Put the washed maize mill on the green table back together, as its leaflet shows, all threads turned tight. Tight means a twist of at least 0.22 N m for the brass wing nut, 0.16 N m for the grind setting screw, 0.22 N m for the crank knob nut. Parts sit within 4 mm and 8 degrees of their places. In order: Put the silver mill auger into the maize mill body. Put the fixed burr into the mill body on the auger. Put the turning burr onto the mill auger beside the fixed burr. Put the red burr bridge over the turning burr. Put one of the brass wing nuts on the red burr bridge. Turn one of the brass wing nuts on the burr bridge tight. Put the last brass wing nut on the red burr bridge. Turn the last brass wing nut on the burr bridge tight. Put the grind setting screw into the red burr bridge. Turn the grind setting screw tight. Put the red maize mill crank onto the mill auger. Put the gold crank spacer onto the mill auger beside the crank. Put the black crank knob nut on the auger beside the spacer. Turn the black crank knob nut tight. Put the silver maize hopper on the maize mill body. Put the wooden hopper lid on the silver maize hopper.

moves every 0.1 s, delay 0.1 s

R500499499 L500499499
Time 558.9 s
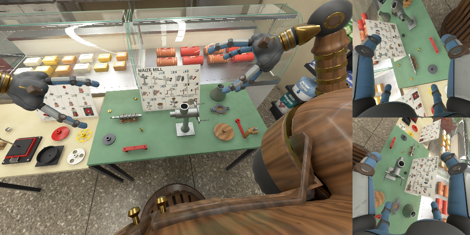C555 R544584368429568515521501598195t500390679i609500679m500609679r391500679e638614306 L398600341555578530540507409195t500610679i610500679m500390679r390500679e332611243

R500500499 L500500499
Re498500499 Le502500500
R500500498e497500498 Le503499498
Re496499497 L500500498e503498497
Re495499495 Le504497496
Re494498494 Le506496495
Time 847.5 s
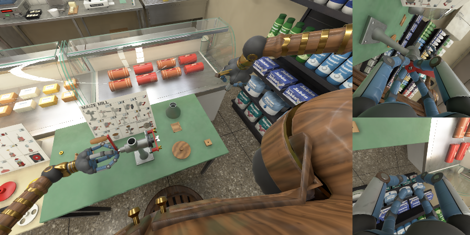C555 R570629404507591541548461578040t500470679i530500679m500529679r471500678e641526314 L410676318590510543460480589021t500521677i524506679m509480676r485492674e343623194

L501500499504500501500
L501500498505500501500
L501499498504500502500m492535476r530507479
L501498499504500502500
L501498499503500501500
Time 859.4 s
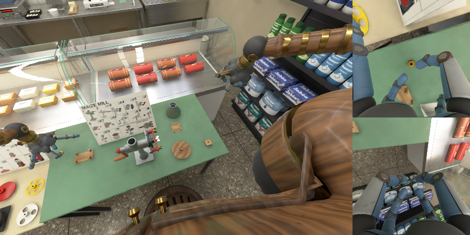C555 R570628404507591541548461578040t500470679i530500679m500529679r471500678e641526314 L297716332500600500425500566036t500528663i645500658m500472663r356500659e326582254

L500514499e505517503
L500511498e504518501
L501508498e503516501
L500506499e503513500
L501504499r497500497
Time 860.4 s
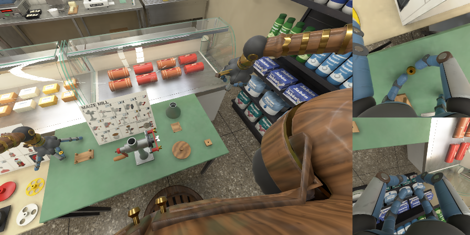C555 R570628404507591541548461578040t500470679i530500679m500529679r471500678e641526314 L297724333500600500425500566035t500528662i645500659m500473662r356500660e328592254

Lt500492501m500508501
Lt500499500m500501500
Lt500497498i499500501m500505497r499500499
Lt500496497i494500505m500507496r503500503
Li490500508r507500506
Lr509500507
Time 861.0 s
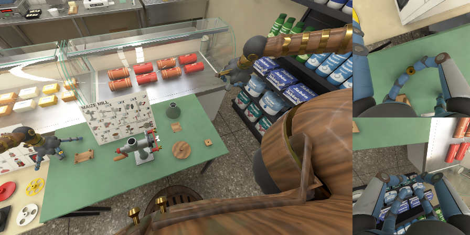C555 R570628404507591541548461578040t500470679i530500679m500529679r471500678e641526314 L297724333500600500425500567022t500521661i643500660m500480660r359500662e328592254

Li492500506r509500507
L500500498t500497499i492500506r509500507
Li492500505
Lt500499500i497500502m500501500r506500504
Li502500499r504500503
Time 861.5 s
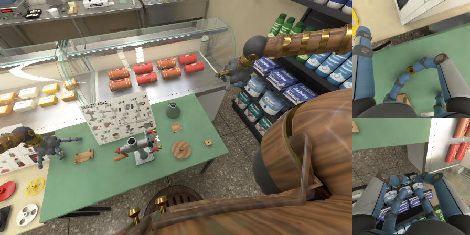C555 R570628404507591541548461578040t500470679i530500679m500529679r471500678e641526314 L297724333500600501425500566018t500519661i630500670m500482660r363500665e328592254

Lt500499500i501500499r503500502
Li502500499
Li502500499r502500501
Li501500499r504500503
Li503500497r505500504
L500500499t500498499i503500498r506500504
L500495498i498500501r503500502
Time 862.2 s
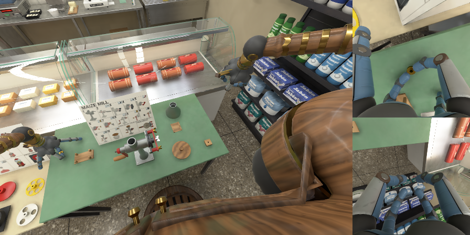C555 R570628404507591541548461578040t500470679i530500679m500529679r471500678e641526314 L297724333500600501425500566018t500520661i632500668m500482660r363500665e328592254

L501489498500501501500i496500502m500502499r501500501
L508482498503507502500i499500501r504500502
L517476498506514503500t500499500i497500502m500503499
L526474496509518504500t500498500i495500503m500503499r504500503
L527479496509515504500t500502502i514500488m500497503r485500489
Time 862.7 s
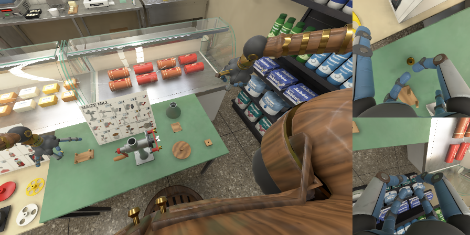C555 R570628403507591541548461578040t500470679i530500679m500529679r471500678e642526313 L302716332497600507436492576013t500517660i630500670m500484659r369500669e325584247

L515490497505507502500t500500501i515500488m500499502r488500491
Lt500502502i515500488m500497503r489500491
Lt500499500i505500497m500501500r497500497
L500500500500500499500t500501501i504500498m500499501r498500498
Lt500500501r498500498
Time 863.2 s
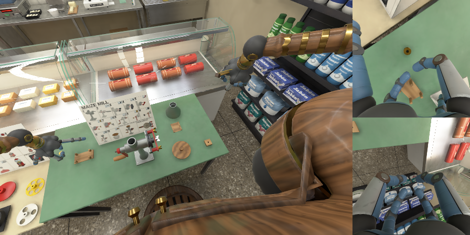C555 R570628404507591541548461578040t500470679i530500679m500529679r471500678e641526314 L307712332495599514444486582015t500518662i645500658m500483662r356500659e323577241

hold
L500499499t500504500m500495500
L496501500498500500500t500509500m500490501
L491504501496500499500
R500500500 L485506502495500498500t500505500m500494500
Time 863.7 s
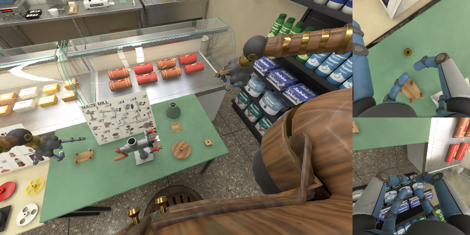C555 R570628404507591541548461578040t500470679i530500679m500529679r471500678e641526314 L306712332496599512444488582029t500525663i645500659m500476663r354500657e323578242

L483508501493500498500m500498500
L485510501493500498500
L487512501495500499500
L491514499497500500500
L495513499498500500500
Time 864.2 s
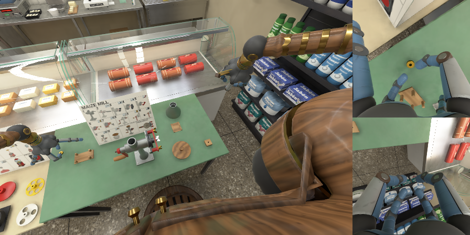C555 R570628404507591541548461578040t500470679i530500679m500529679r471500678e641526313 L297719333500600501444499583035t500527663i645500659m500473663r354500657e326586251

L498511499
L500508500
L501506499
L500504499
L500502499
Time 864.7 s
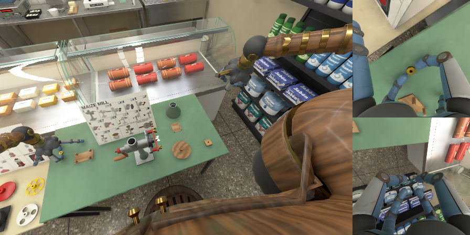C555 R570628404507591541548461578040t500470679i530500679m500529679r471500678e641526313 L297724332500600500444500583035t500527663i645500659m500473663r354500657e328591254

L501502499
hold
Lt500501501m500499501
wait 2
Lt500497501m500503501
Lt500493501m500509501
Lt500496501m500504501
Lt500496500m500504500
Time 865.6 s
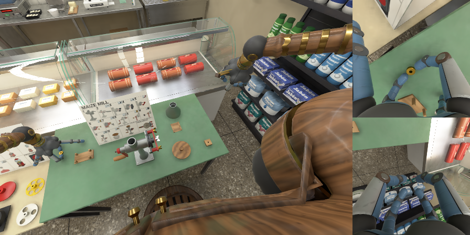C555 R570628404507591541548461578040t500470679i530500679m500529679r471500678e641526314 L296724333500600500444500583027t500524662i645500659m500476662r354500657e328591255

Lt500499500
Lt500498499i499500501m500504498r504500503
Lt500497497i494500505m500506496r507500506
Lt500497498i490500508r508500506
Lm500505498r508500506
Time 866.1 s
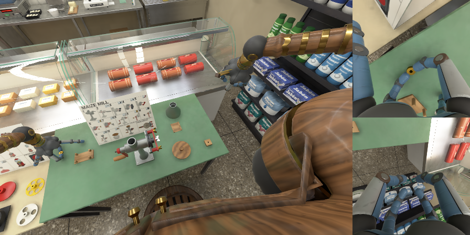C555 R570628404507591541548461578040t500470679i530500679m500529679r471500678e641526314 L296724333500600500444500583019t500520661i643500660m500481661r358500660e328592255

Li492500506r508500506
Li492500505r508500506
Lt500497499i492500505r508500506
Li492500505
Li492500505r508500505
